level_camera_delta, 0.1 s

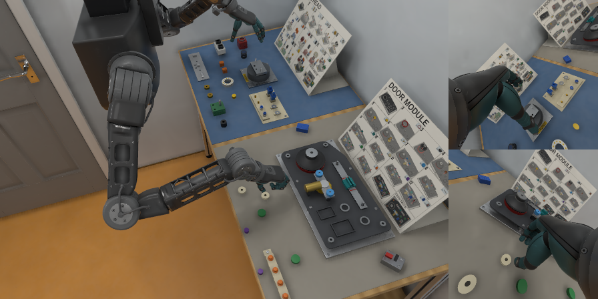R 78 1029 678, 1 100 0, 96 -1 28, 40, tips 15 19 124, 24 75 125, 6 75 125, -10 40 66. L 25 843 1268, 0 100 -1, -100 0 10, 96, tips 15 12 123, 21 -106 124, 4 -106 125, -13 -107 122. Base. Camera 1097, -6 77 64, 100 8 0

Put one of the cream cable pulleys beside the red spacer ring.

R482530505500500501501t500499500i500500500m500500500r500500499 L500500500500500500500 B500500500
